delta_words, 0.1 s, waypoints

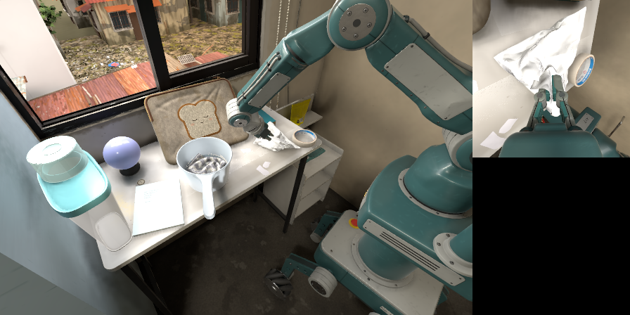R 113 519 653, 56 74 36, 63 -67 39, 1. Base. Camera 1311, -1 69 72, 100 2 0

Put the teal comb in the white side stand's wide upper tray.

R left 14 down 12 near 24 tipnear 1 ccw 4 tipleft 1 close 1 B500499500
